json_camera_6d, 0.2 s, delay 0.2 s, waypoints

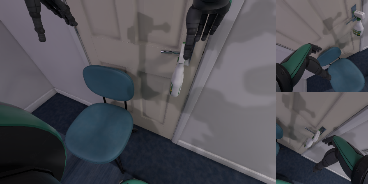R 149 -132 332, 6 69 72, 44 -67 60, 96, tips 15 -12 123, 21 106 124, 4 106 125, -13 107 122, -28 104 102. L -240 -191 358, 9 67 74, -42 70 -58, 96, tips 15 12 123, 21 -106 124, 4 -106 125, -13 -107 122, -28 -104 102. Camera 1291, -6 -69 -72
{"right": {"position": [0.149, -0.132, 0.332], "rotation": [-0.894, -0.286, 0.345, 0.444, -0.665, 0.600], "gripper": 0.096, "thumb": [0.015, -0.012, 0.123], "index": [0.021, 0.106, 0.124], "middle": [0.004, 0.106, 0.125], "ring": [-0.013, 0.107, 0.122], "little": [-0.028, 0.104, 0.102]}, "left": {"position": [-0.240, -0.191, 0.358], "rotation": [0.904, 0.257, -0.341, -0.418, 0.698, -0.582], "gripper": 0.096, "thumb": [0.015, 0.012, 0.123], "index": [0.021, -0.106, 0.124], "middle": [0.004, -0.106, 0.125], "ring": [-0.013, -0.107, 0.122], "little": [-0.028, -0.104, 0.102]}}

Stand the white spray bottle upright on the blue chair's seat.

{"right": {"position": [0.145, -0.170, 0.292], "rotation": [-0.894, -0.285, 0.345, 0.444, -0.667, 0.599], "gripper": 0.096, "thumb": [0.015, -0.012, 0.123], "index": [0.021, 0.106, 0.124], "middle": [0.004, 0.106, 0.125], "ring": [-0.013, 0.107, 0.122], "little": [-0.028, 0.104, 0.102]}, "left": {"position": [-0.212, -0.153, 0.429], "rotation": [0.931, 0.080, -0.357, -0.258, 0.835, -0.486], "gripper": 0.096, "thumb": [0.015, 0.012, 0.123], "index": [0.021, -0.106, 0.124], "middle": [0.004, -0.106, 0.125], "ring": [-0.013, -0.107, 0.122], "little": [-0.028, -0.104, 0.102]}}
